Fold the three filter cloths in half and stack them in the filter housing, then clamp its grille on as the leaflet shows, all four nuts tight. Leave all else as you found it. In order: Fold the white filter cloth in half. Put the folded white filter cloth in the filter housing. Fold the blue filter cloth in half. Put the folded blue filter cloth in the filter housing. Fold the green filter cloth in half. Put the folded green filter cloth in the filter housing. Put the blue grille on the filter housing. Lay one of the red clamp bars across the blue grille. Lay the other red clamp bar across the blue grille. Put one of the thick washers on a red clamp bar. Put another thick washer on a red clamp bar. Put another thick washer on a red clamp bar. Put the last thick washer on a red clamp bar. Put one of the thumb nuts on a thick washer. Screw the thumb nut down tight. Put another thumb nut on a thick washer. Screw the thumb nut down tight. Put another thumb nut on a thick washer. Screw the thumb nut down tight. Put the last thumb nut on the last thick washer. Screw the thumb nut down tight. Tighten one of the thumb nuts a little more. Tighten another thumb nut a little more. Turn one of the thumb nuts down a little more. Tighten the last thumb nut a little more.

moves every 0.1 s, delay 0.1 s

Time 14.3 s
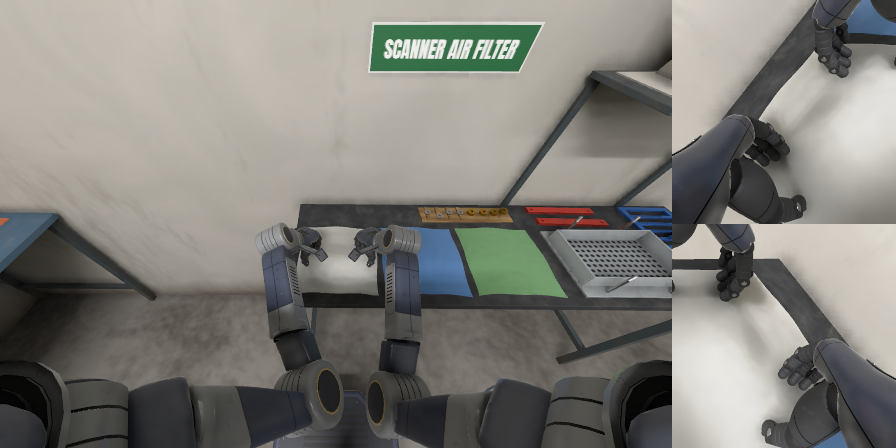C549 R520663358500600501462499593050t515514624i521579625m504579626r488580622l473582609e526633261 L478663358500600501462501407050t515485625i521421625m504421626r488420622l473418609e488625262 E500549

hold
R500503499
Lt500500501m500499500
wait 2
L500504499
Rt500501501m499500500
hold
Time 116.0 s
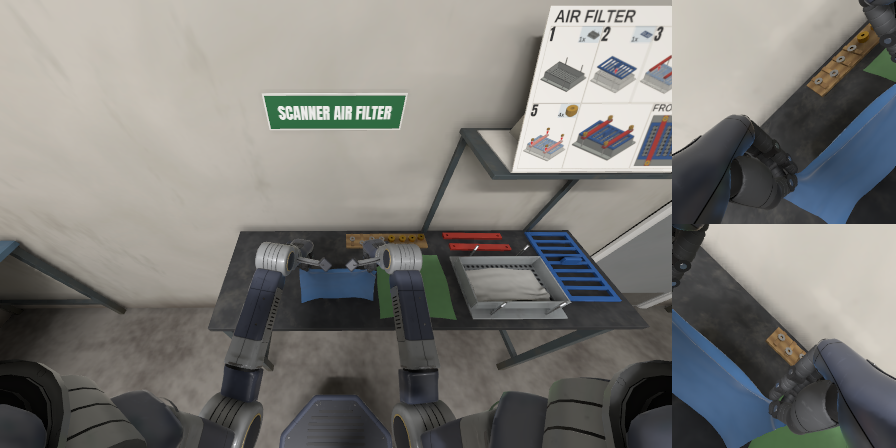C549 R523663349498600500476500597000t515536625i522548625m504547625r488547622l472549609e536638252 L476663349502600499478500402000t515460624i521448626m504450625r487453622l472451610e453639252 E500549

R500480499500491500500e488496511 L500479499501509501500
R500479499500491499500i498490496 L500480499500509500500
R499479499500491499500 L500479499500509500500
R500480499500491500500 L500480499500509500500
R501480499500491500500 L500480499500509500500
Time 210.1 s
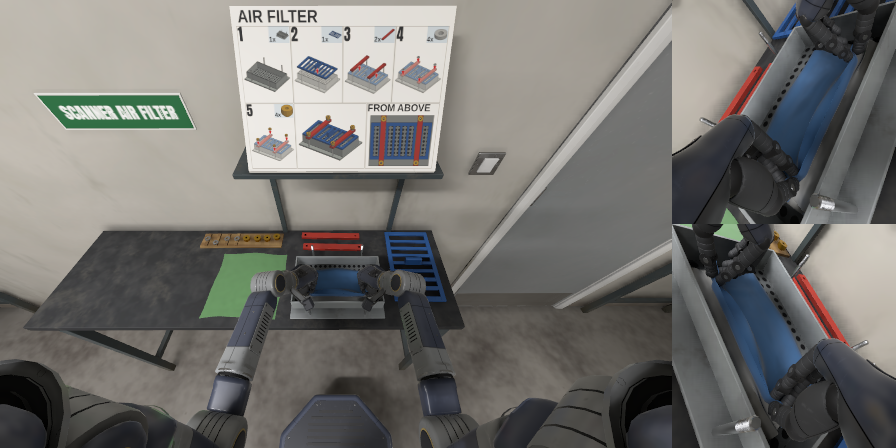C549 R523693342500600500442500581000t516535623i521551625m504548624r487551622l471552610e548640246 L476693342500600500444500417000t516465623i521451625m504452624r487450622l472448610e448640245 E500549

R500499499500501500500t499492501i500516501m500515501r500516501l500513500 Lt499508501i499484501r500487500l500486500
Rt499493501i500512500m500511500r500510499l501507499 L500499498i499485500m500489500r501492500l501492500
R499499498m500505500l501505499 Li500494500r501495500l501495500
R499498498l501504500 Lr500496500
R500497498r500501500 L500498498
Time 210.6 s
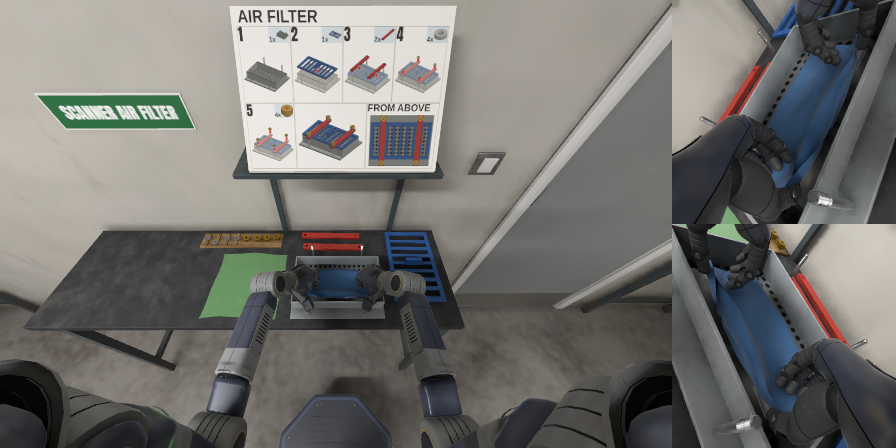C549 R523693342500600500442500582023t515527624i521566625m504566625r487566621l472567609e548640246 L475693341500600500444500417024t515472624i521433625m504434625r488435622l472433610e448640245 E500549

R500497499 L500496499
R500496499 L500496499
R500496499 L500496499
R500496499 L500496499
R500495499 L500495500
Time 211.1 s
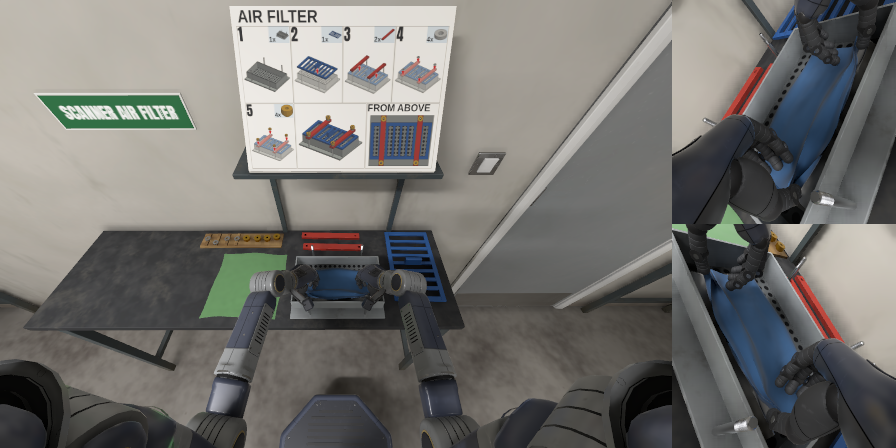C549 R523691342500600500442500582024t515527624i521567625m504566625r487567621l473569609e548640245 L475691341500600500444500417024t515473624i521433626m504434625r487433622l473431610e447640245 E500549

R500491500 L500491500
R500487501 L500487500
R500485501 L500485501
R500485501 L500485501
R500485501 L500485501
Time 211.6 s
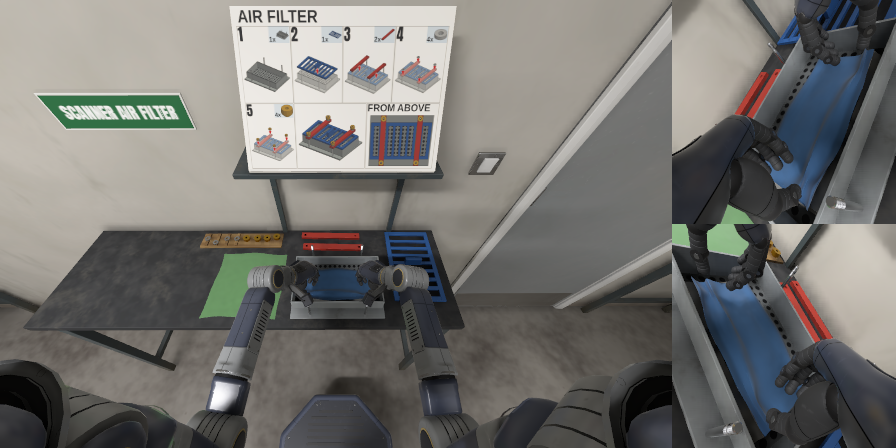C549 R523685343500600500442500582024t515527624i521567625m504566625r487567621l473569609e547640246 L475685342500600500444500417024t515473624i521433626m504434625r487433622l473431610e448640246 E500549

R500485501500501500500 L500485501500499500500
R500486502500505500500 L500486503500494500500
R500486503499510500500 L500486504500489499500
R501486504499513501500 L500486504500487499500
R501486504500514501500 L500486503500487499500
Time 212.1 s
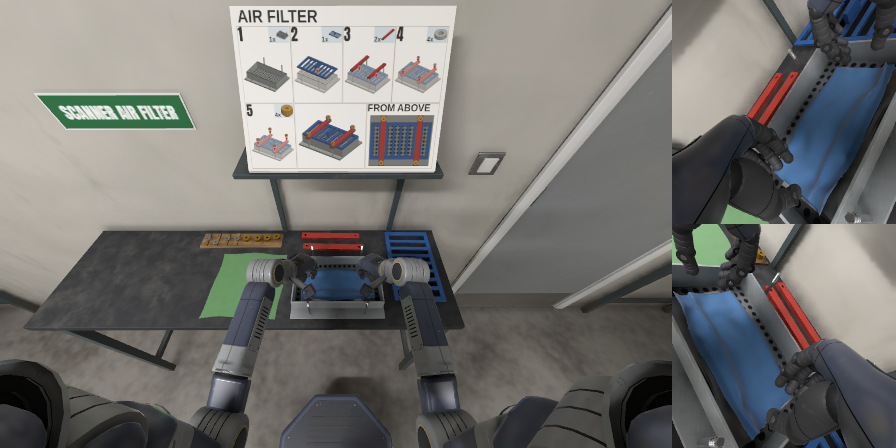C549 R523677345499600499453500588024t515527624i521567625m504566625r487567621l473569609e547640247 L475678344501600500455500410024t515473624i521433626m504434625r487433622l473431610e448640247 E500549

R500486504500514501500 L500486503500487499500
R500487504500513501500 L499486504500487499500
R501487504500513500500 L499486504500487500500
R501486504500513500500 L500487504499487500500
R500486504500513501500e491499505 L500487504499486499500
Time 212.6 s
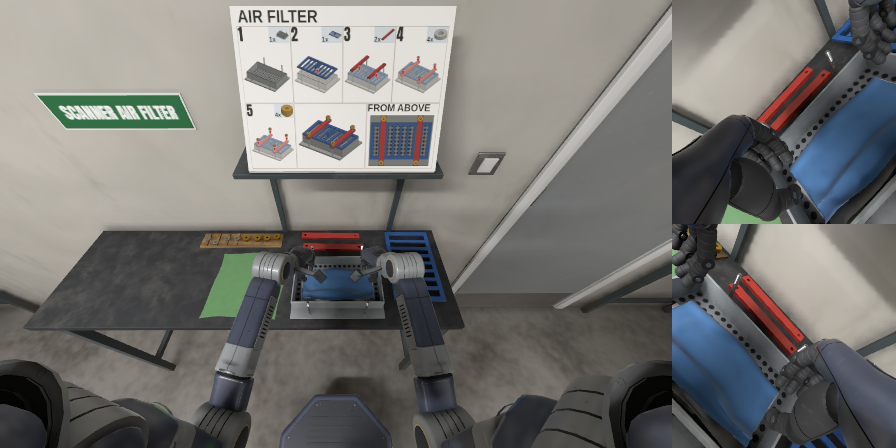C549 R524671347498600499475500597024t515527624i521567625m504566625r487567621l473569609e546639248 L475671346502600500476500403024t515473624i521433626m504434625r487433622l473431610e448640248 E500549

R500487503500512501500 L499487504500487499500
R500492501500508500500 L499492501
R501497500500503500500 L500497499500498500500
hold
hold
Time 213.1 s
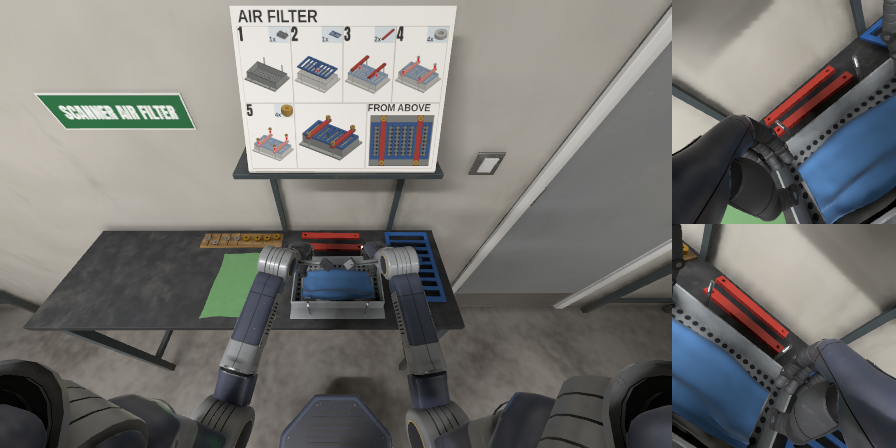C549 R524667348497600500489500599024t515527624i521567625m504566625r487567621l473569609e543639250 L475667348503600500491500400024t515473624i521433626m504434625r487433622l473431610e449639250 E500549

B500501500
B500506500
B500514500
B500525500
B500535500
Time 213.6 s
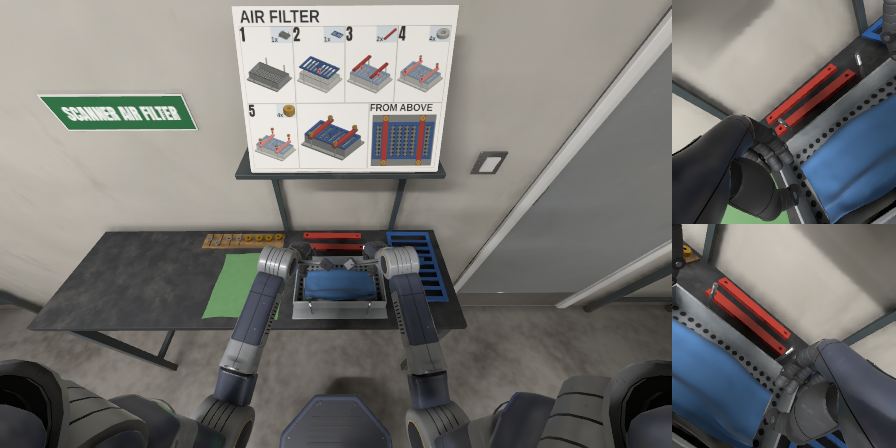C549 R523667348496600500489500599024t515527624i521567625m504566625r487567621l473569609e542639250 L474667348503600500491500400024t515473624i521433626m504434625r487433622l473431610e449639250 E500549

B500544500
B500551500
R498499499 B499557500
B499560500
B500562500
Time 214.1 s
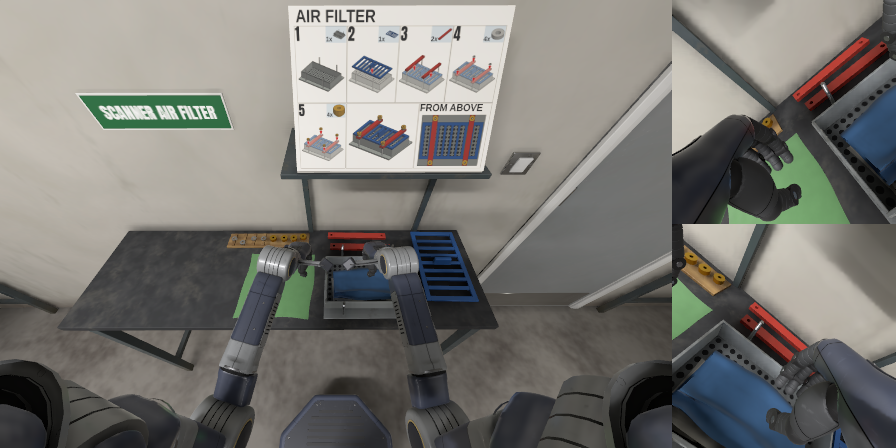C549 R523667348497600500489500599024t515527624i521567625m504566625r487567621l473569609e543639250 L475667348503600500491500400024t515473624i521433626m504434625r487433622l473431610e449639250 E500549

B500563500
B500561500
B500557500
B500552501
B499546500
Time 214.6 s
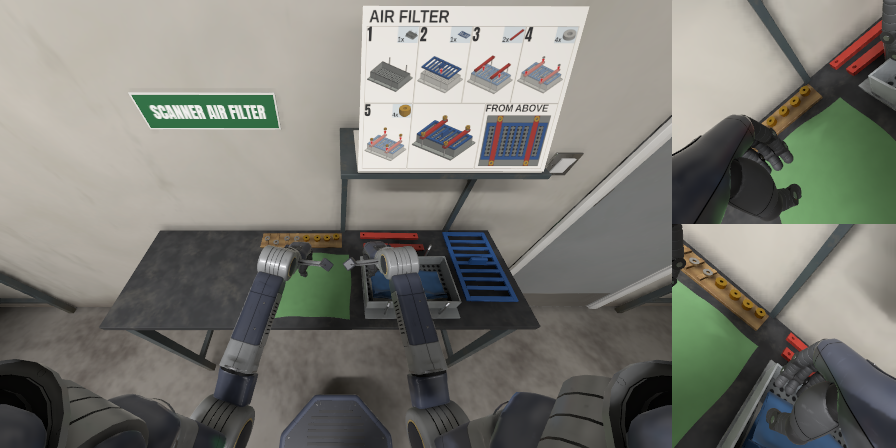C549 R524667348497600500489500599024t515527624i521567625m504566625r487567621l473569609e544639250 L475667348503600500491500400024t515473624i521433626m504434625r487433622l473431610e451639250 E500549

B499538500
B500528500
L503499499 B500518500
B500508500
hold
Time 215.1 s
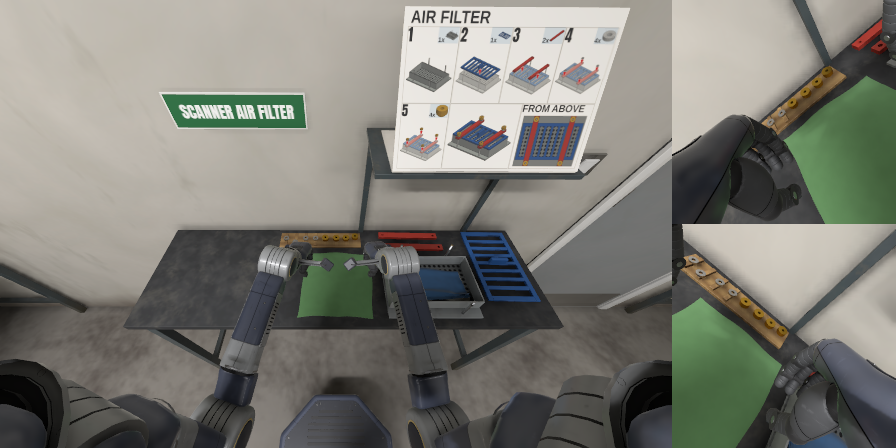C549 R525667349497600500489500599024t515527624i521567625m504566625r487567621l473569609e545639250 L476667348504600500491500400024t515473624i521433626m504434625r487433622l473431610e452639251 E500549

hold
hold
hold
hold
R497511503499501500500t500493500i500507500m500508500r500508500l500507500 L497511503499499500500t500508500i500493500m500492500r500492500l500492500
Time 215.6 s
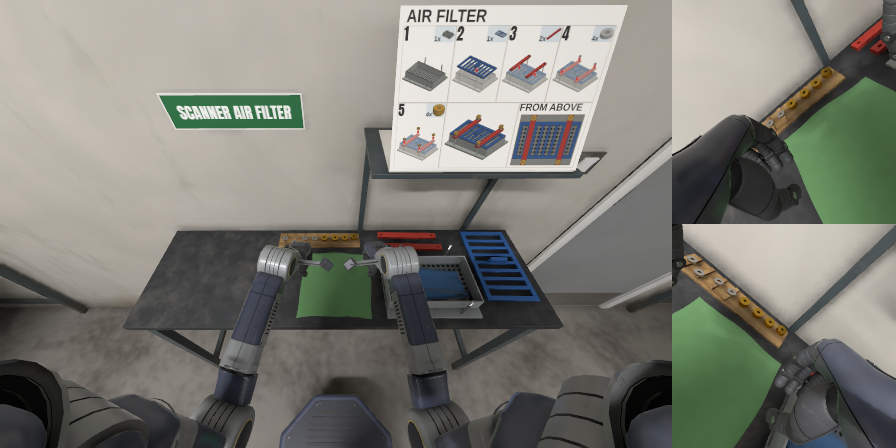C549 R523667348496600500489500599024t515527624i521567625m504566625r487567621l473569609e543639250 L475667348503600500491500400024t515473624i521433626m504434625r487433622l473431610e449639250 E500549

R497522507498503500500t500490500i500510500m500511500r500511500l500510500 L498522507498497499500t500510500i500490500m500489500r500489500l500489500
R497527509497504500500 L498527509497496499500t500509500
R496526509497503501500 L497526510497496500500r500496500
R496526508498503501500r500501500 L496526509497497500500
R496526508498504500500 L497526508498497499500
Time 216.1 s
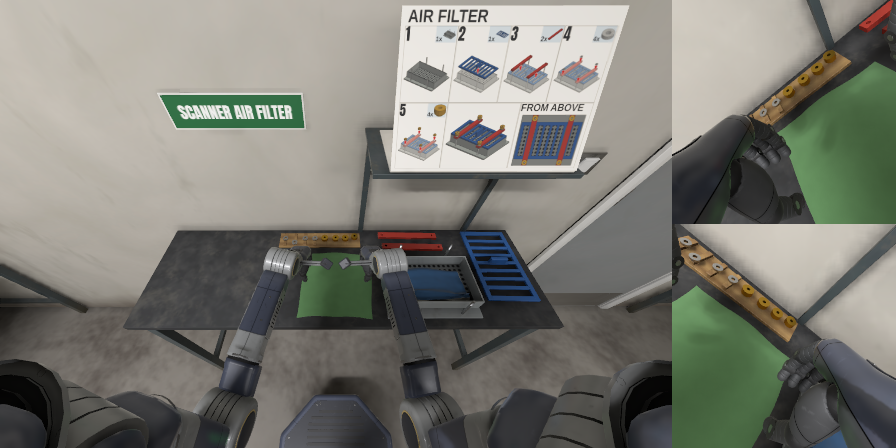C549 R521680353496600495495505600044t515517624i521577625m504577625r487578621l472579609e540638253 L473681352504600494497494400045t515483624i521423626m504423625r487423622l473420610e450639254 E500549

R496526508498503500500 L497526508498496499500
R497524508498503500500 L497524507498497500500
R498515504 L498514505499498500500
R499504501
L500499499
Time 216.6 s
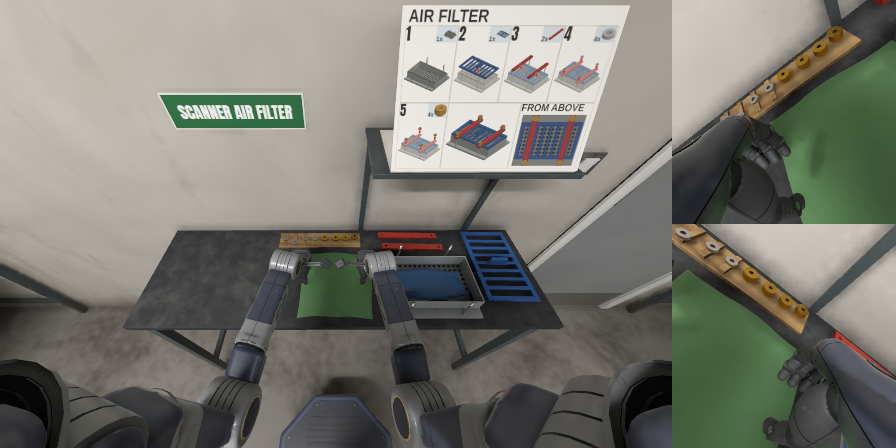C549 R520690356495600491499509600045t515517624i521577625m504577625r487578621l472579609e537637257 L472691356506599491501491400045t515483624i521423626m504423625r487423622l473420610e452638257 E500549

hold
hold
hold
L501499500
hold
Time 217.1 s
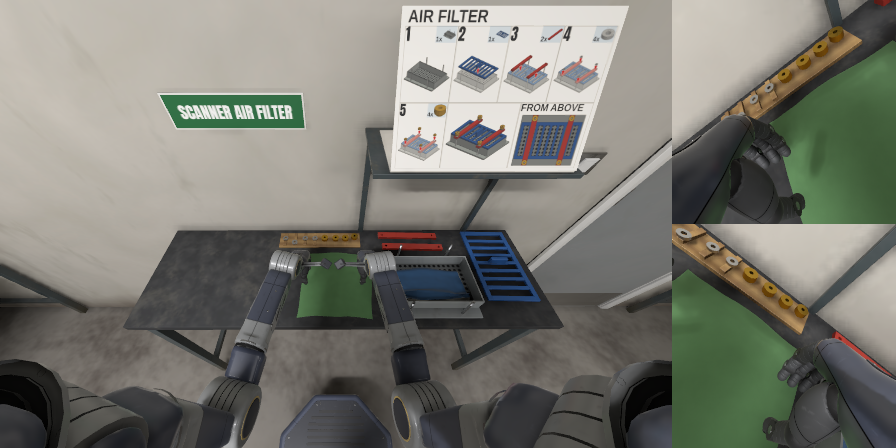C549 R520690356496600492499508600045t515517624i521577625m504577625r487578621l472579609e537637257 L472690356505599492501491400045t515483624i521423626m504423625r487423622l473420610e451638258 E500549

hold
hold
R502504499 L502504499
R504509499500500501500 L503508500
R504511499 L504510501
R504510500 L504510502
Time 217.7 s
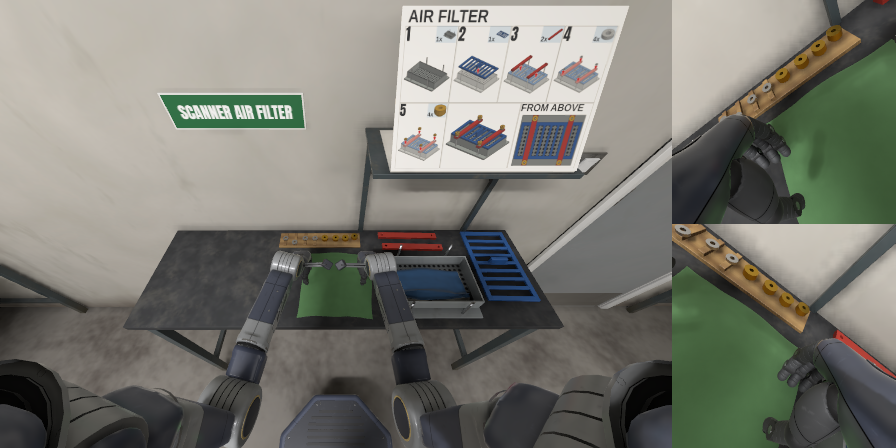C549 R521693356495599492499508600045t515517624i521577625m504577625r487578621l472579609e538637257 L473693356505599491501491400045t515483624i521423626m504423625r487423622l473420610e452638258 E500549

R504510500 L504511501
R504509499 L503510501
R502505499500501500500 L502505500
R501501499
R500499499500500500500 L500499499
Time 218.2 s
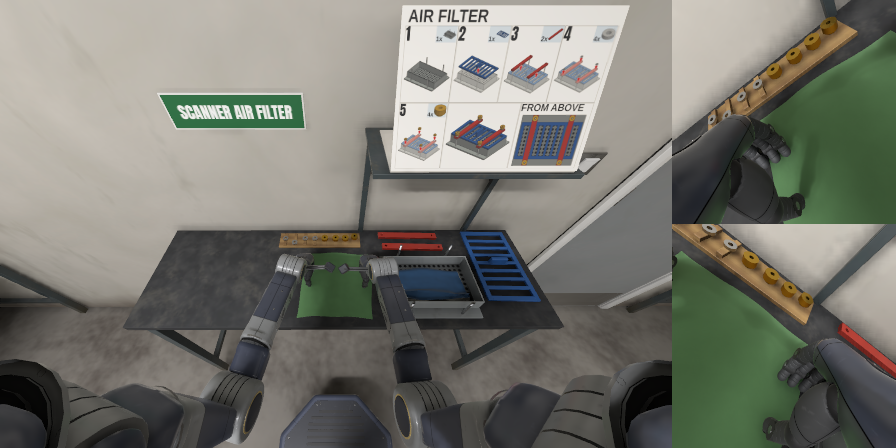C549 R523697356495599491499509600045t515517624i521577625m504577625r487578621l472579609e538637258 L474697357505599491501491400045t515483624i521423626m504423625r487423622l473420610e452638259 E500549

hold
hold
R500500499 L500501499
R500501499
L500500499
L500501499m500500501
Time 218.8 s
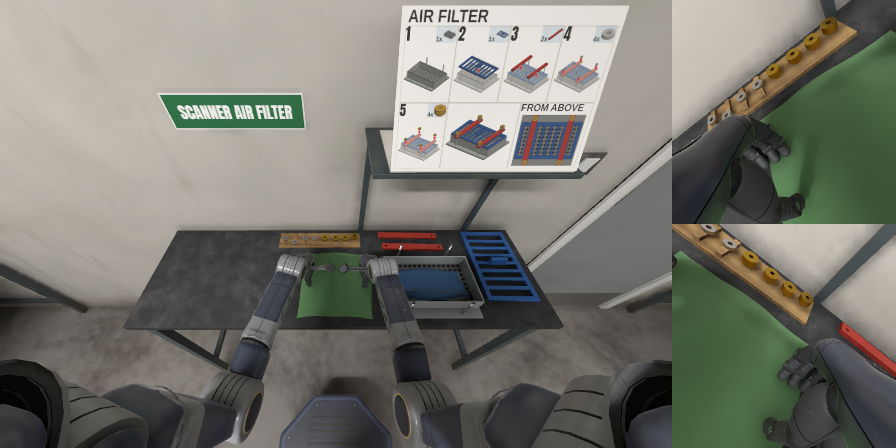C549 R523698357495599491499509600045t515517624i521577625m504577625r487578621l472579609e538637258 L474698357505600492501492400045t515483624i521423626m504423625r487423622l473420610e452638260 E500549

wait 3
R500500497 L500501497
R500501495m500500501 L500501494
R500501493 L500502491
R500501491 L500502490
R500502490m500497500 L500503489
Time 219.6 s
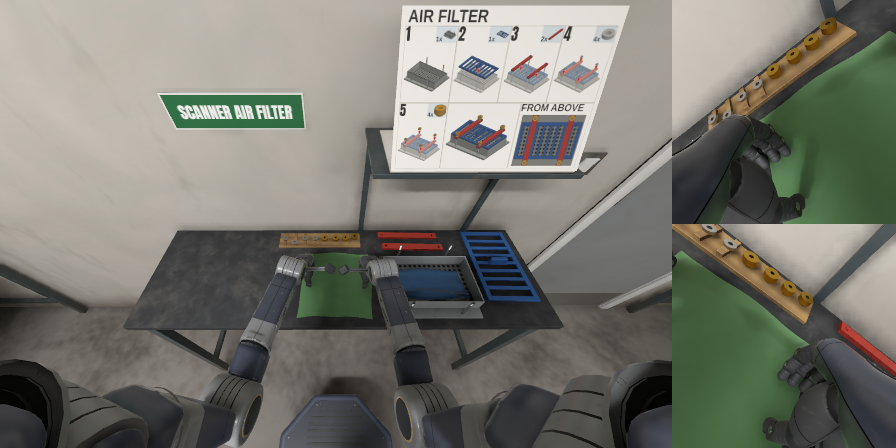C549 R523698356495600492499508600046t515517624i521577625m504579626r487578621l472579609e539638256 L475698356505600492501492400046t515483624i521424626m504421626r487423622l473420610e452638258 E500549

R500502490 L500503489
R500502490m500496499 L499503489m500504500
R500502490m500495499 L499503490m500505499
R500502490 L500503490
R500502490m500495500 L500503489m500506499
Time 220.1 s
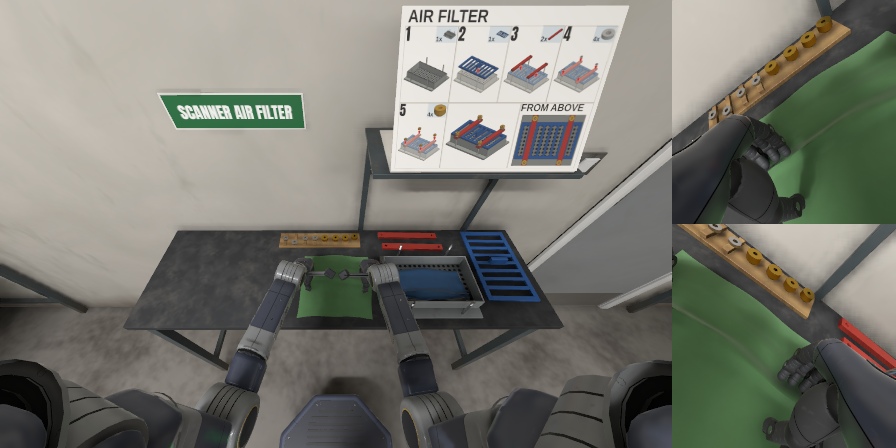C549 R523698351495600492499508600045t515517624i521577625m504578625r487578621l472579609e542639252 L475698352505600493501493400046t515483624i521423626m504421625r487423622l473420610e451639254 E500549

R500502490 L499503489
R500502490 L499503489
R500502492 L500502491
hold
Lm501504500
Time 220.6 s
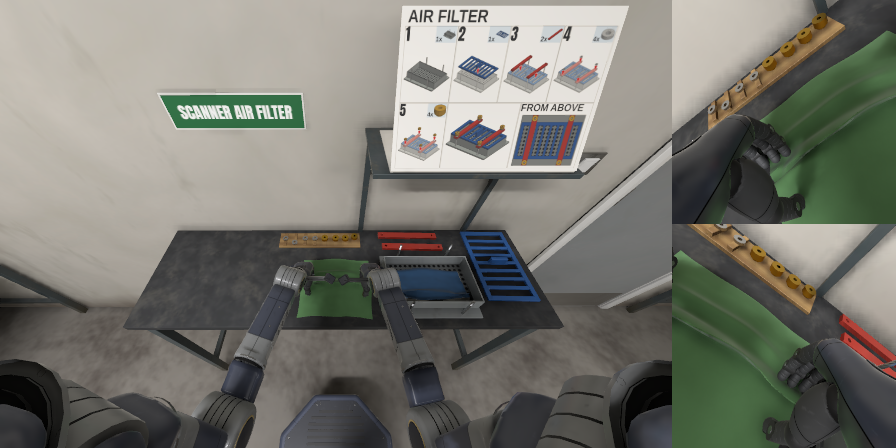C549 R523698348495600492499508600045t515517624i521577625m504577625r487578621l472579609e543639250 L475698349505600493501493400045t515483624i521423626m504423625r487423622l473420610e450639251 E500549

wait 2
R500500498 L499500498
R500498500500500500500 L499498499500500500500
R500498503502500500500m500498500 L499498502502500500500m499501500
R500498505504500499500m500501500 L500498504504500500500m499499500
R500499505504500499500m500502500 L500499504504500501500m499497500
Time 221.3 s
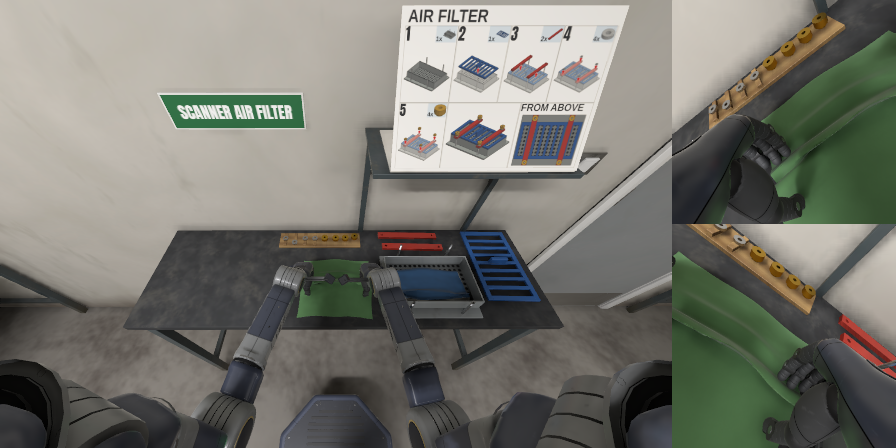C549 R523697349495600494499506600043t515517624i521577625m504574625r487578621l472579609e543639250 L474697350505600494501494400044t515483624i521423626m504426625r487423622l473420610e450639251 E500549

R499500505505500499500m500503500 L501500504504500501500
R500500505505500499500 L501500505505500501500
R500500505504500499500 L500500504505500500500
R500501503504500500500 L500502502504500500500
R500503500 L500503500
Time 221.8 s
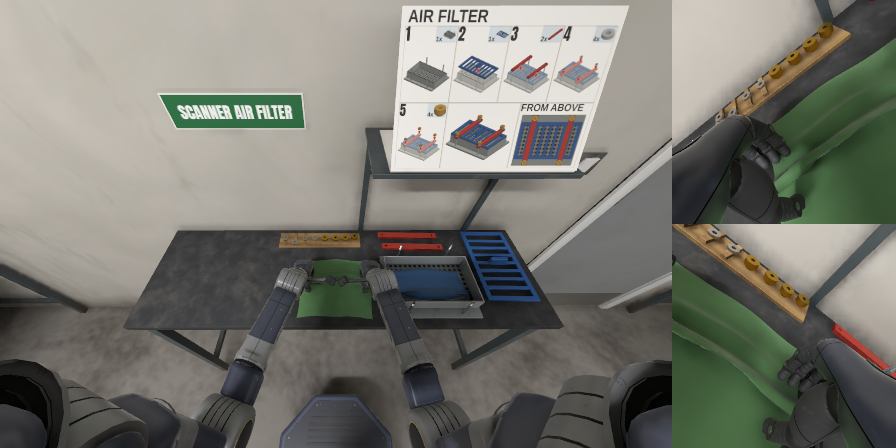C549 R522698353497600502499498600045t515517624i521577625m504577625r487578621l472579609e544639249 L474698353504600502501502400045t515483624i521423626m504424625r487423622l473420610e449639250 E500549

L500502499
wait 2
L500501499
R500501499
L500502499
L500502499501500500500
R500502499 Lt501500501
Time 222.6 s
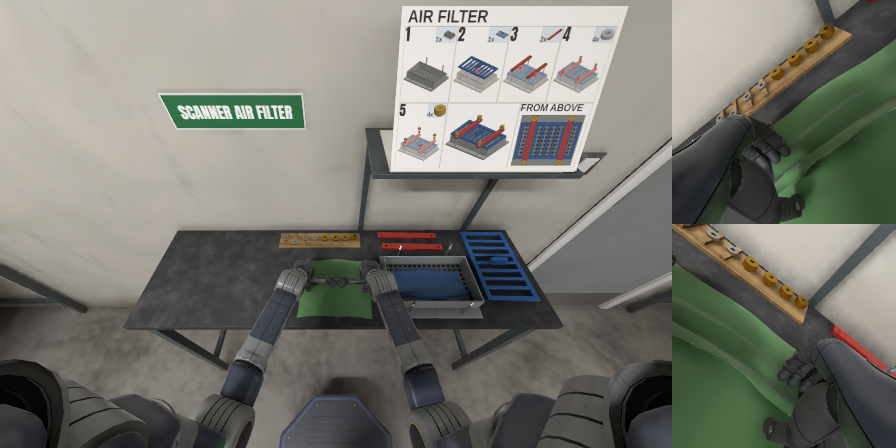C549 R523698353496600503499497600044t515517624i521577625m504577625r487578621l472579609e544639250 L474698353504600503501503400045t514484624i521423626m504424625r487423622l473420610e449639251 E500549

L500503498t501499501
Rt501499500
hold
Lt502500500
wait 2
R500501499501500500500t501504500i500495500m500495500r500495500l500496500 Lt501495500i500505500m500505500r500505500l500503499
R500501499503500500500 L500502498501500501500
Ri500495500m500495500r500495500l500496500 L500502498502500501500i500505500r500505500l500504500
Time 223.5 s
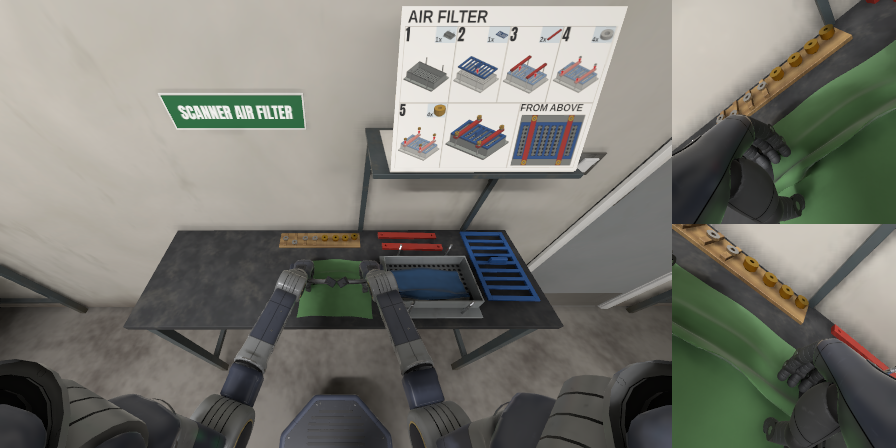C549 R522698353496600503499497600043t515517624i521576625m504576625r487577621l472578609e544639250 L474698353504600504501504400044t514483625i521425626m504425625r487424622l473421609e449639251 E500549

Rt500505500i500495500m500495500r500495500l500496500 Lt501494500i500506500m500504500r500505500l500506500
Ri500495500m500495500r500495500l500496500 L499502500i500506500m500504501r500505500
Rt501500500i500495500m500495500r500495500l500495500 L499501500t501494500i500506500m500504501r500505500l500505500
Rt501500500i500495500m500495500r500495500l500495500 Lt500498500i500506500m500505500r500505500l500505500
Ri500495500m500495500r500495500l500495500 Li500506500m500506500r500505500l500505500
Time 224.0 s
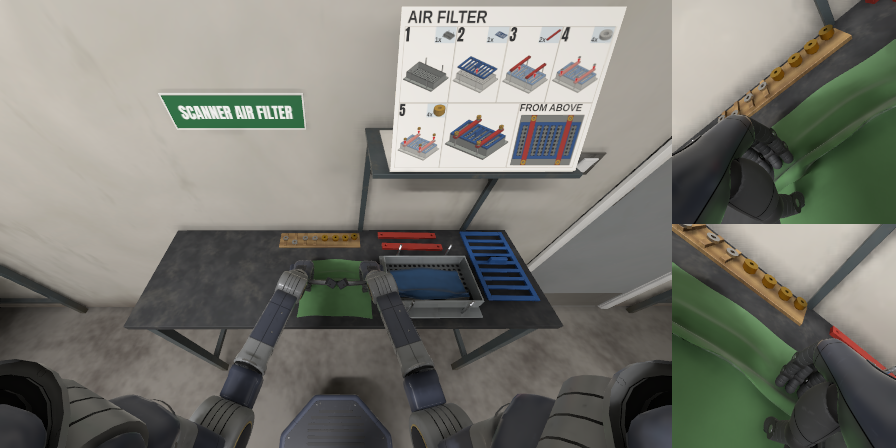C549 R522698353496600505499495600034t514517624i521566625m504567625r487567621l472570609e544639249 L474698353503600505501505400032t515481625i521435626m504432626r487433622l472430609e449640250 E500549

Ri500495500m500495500r500495500l500494500 Li500506499m500506499r500505500l500505500
Ri500495500m500495500r500495500l500494500 Li500506500m500506500r500506500l500505500
Ri500494500m500495500r500495500l500494500 Lt500498499i500505500m500506500r500506500l500505500
Ri500494500m500495500r500495500l500494500 L500502500i500505500m500505500r500506500l500505500
Ri500494500m500495500r500495500l500494500 Li500506500m500506500r500506500l500505500
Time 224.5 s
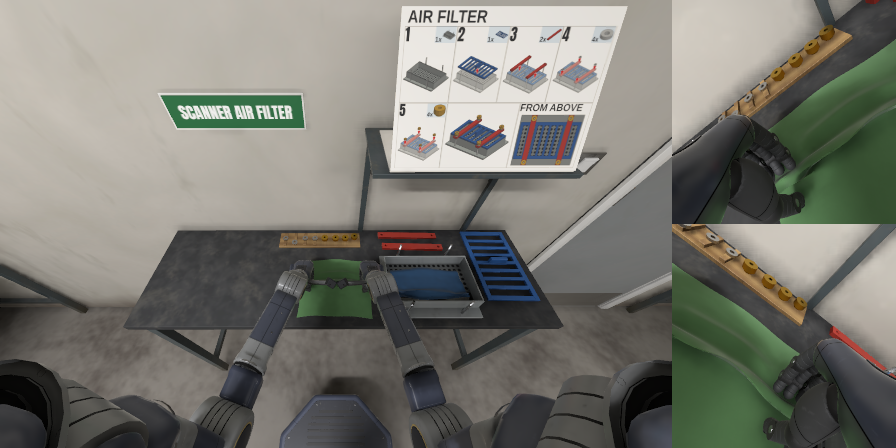C549 R522698353496600505499495600026t514517624i521558626m504559625r487559622l472561610e544639249 L474698353503600505501505400024t515482625i521444626m504442626r487442622l472438609e449640250 E500549

Ri500494500m500495500r500495500l501494500 Li500505500m500506500r500506500l500505500
Ri500494499m500494500r500495500l501494500 Li500506499m500506500r500506500l500505500
Ri500493499m500494500r500495500l500494500 Li500506498m500506499r500506500l500505500
Rm500494500r500495500l500495499 Lt501492500i500502499m500502499l500507500
Rt501509500i500499500m500499499r500495500 Lt501486499i499503499m501502499
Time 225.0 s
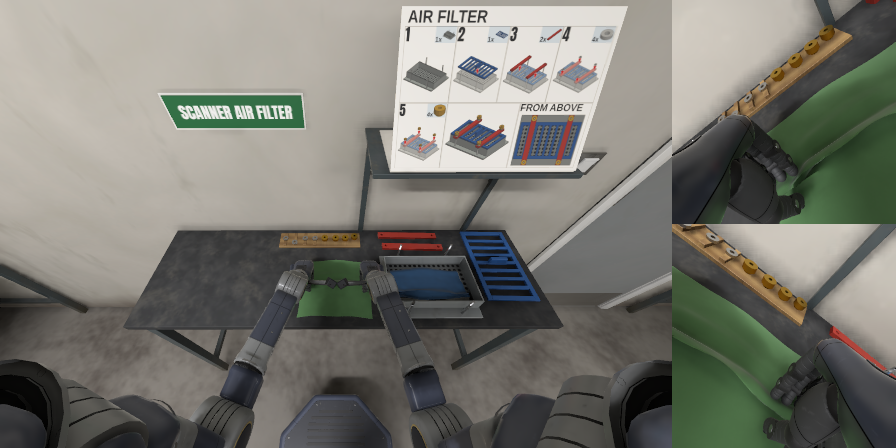C549 R522698353496600505499495600018t514517624i521550625m504551626r487552622l472552610e544639249 L474698353503600505501505400017t514482624i521452625m504449626r487450622l472446609e449640250 E500549

Rt501516498i500496499m500498498 Lt502479496i499506498m501503498
Rt502522496i499493497m500497498 Lt502478495i499508497m501505498
Rt502522495i499491496m500495498 Lt501485496i499507497m500506498
Rt501514497m500495499
Lt501486497m500505499
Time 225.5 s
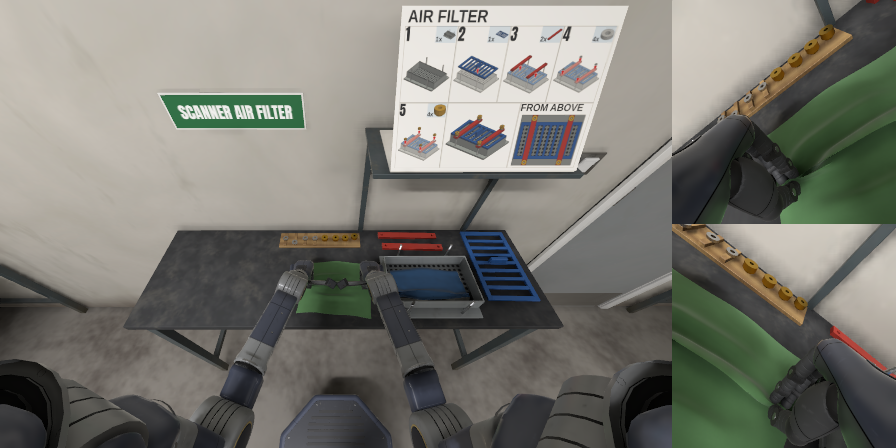C549 R522699353496600505499495600000t515531623i521545624m504546624r487547622l472549609e544639249 L474698353503600505501505400000t516470623i520455624m504454624r487453622l472451609e449639250 E500549

Rm501496499
Rt501513496 Lt501486496
Lt501485496
R500500498t500507498i500501500m500503500r499506501l498506502
R500498498501500499500t500495500i501520503m499517501r499516501l498519502
R500497497502500499500t499486501i500527502m500527501r500525500l499524501
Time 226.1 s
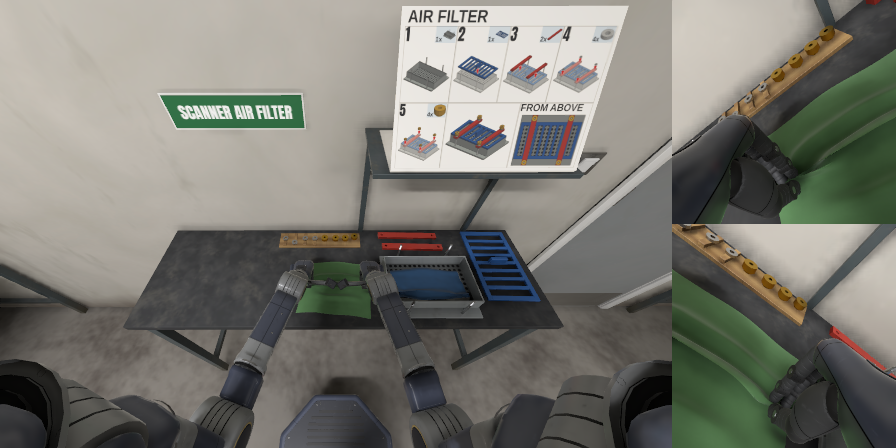C549 R522698353496600506499494600000t516533623i521548624m504548625r487551622l471553610e545639248 L474698353503600506501506400000t516469624i520454624m504454625r487453622l472451609e449640250 E500549

R500497497503500500500t499484502m500527501r501523499l502521499
R500497496i499515499m501515499
R500498494502499500500l502507499
R499500493502500500500t500498500r500502500
R499500493502500500500i500501500
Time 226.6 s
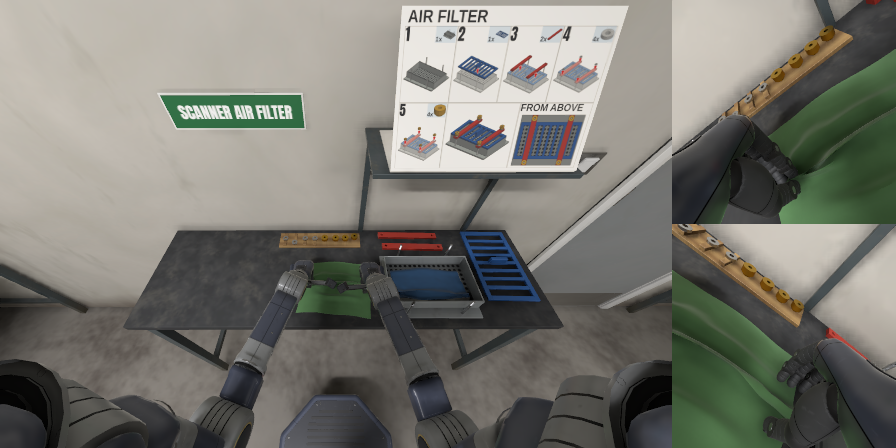C549 R523697351497599510499490600044t515517625i521576626m504577625r487577622l473579610e548640245 L474698353503600506501506400000t516469624i520454624m504454625r487453622l472451609e449640250 E500549

R500499494502500500500
R500499494502500500500
R500499494502500500500
R500500493502500500500
R500501495502500500500
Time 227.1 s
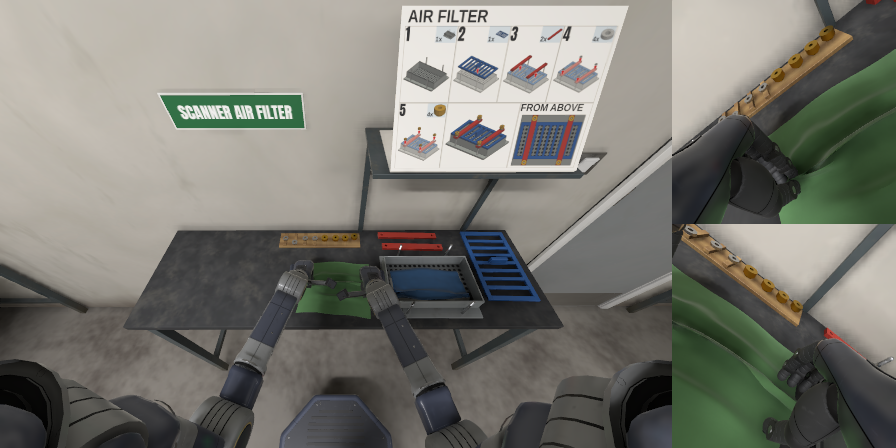C549 R523697348497599513499487599045t515517625i521577626m504577625r487577622l473580609e551640242 L474698353503600506501506400000t516469624i520454624m504454625r487453622l472451609e449640250 E500549

R500503497
hold
hold
hold
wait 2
Rt501498500
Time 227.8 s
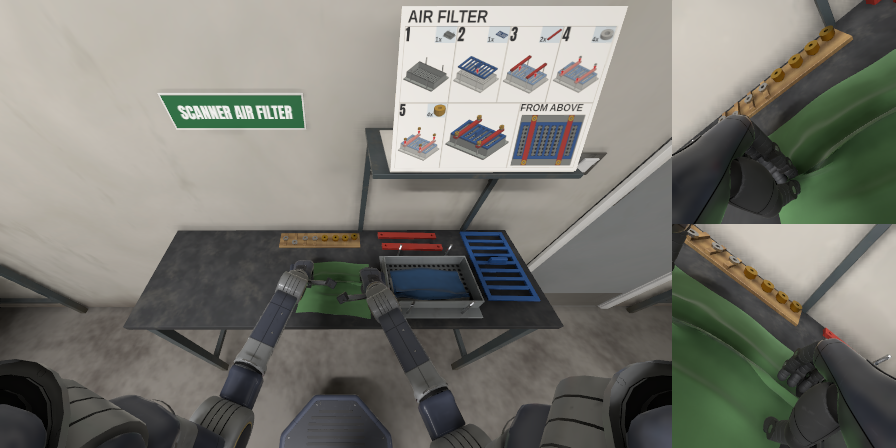C549 R522697348497599515499485599044t514517624i521577626m504577625r487577622l473580609e552640241 L474698353503600506501506400000t516468624i520454624m504454625r487453622l472451609e449640250 E500549

R500503499
hold
Rt501498500
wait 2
R500503500
R500503502t502498501
R501502504t502498501
R501503506
R501503507t502501500
R501503507t502505500
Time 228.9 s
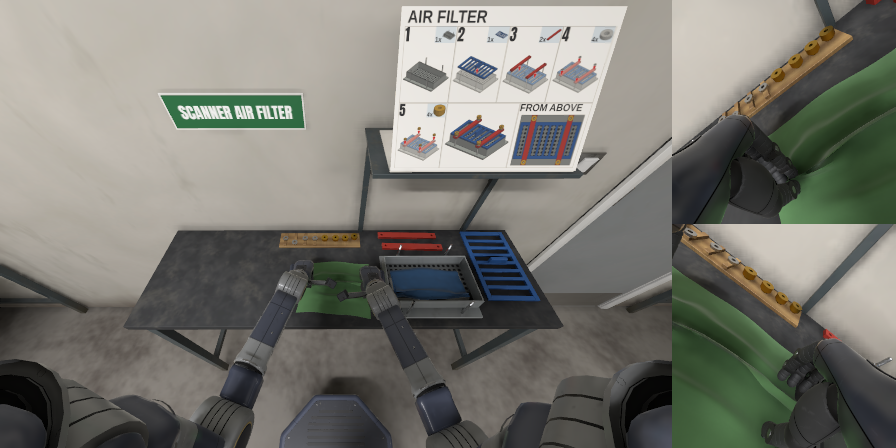C549 R522697350497599514499486599051t514510625i521577626m504577625r487577622l473580609e550640244 L474698354503600506501506400000t516468624i520454624m504454625r487453622l472451609e449640250 E500549

R501502507t502508500
R500502507t502512500
R500502507t502513500
Rt502513500
Rt502513499
